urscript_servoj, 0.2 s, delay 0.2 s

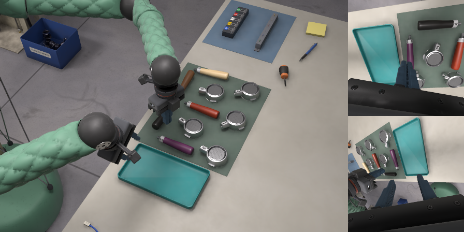R joints 94 27 -82 82 -72 76 -128, 893 25 257, 1 48 -87, 5 -87 -48, 50. L joints 78 41 -67 91 82 -102 33, 869 234 148, 1 -5 -100, 24 97 -5, 1. Torso joints 622. Camera 1434 -529 1291, -37 53 -77, 84 54 -3
servoj([1.6373, 0.4776, -1.4261, 1.4328, -1.2596, 1.3252, -2.2397]) # right
rq_move(140) # right
servoj([1.3630, 0.7130, -1.1744, 1.5801, 1.4319, -1.7794, 0.5804]) # left
rq_move(252) # left
set_torso([0.622])

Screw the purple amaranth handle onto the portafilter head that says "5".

servoj([1.6379, 0.4780, -1.4261, 1.4347, -1.2609, 1.3245, -2.2385]) # right
servoj([1.3614, 0.7013, -1.1801, 1.5592, 1.3921, -1.8091, 0.8314]) # left
rq_move(127) # left
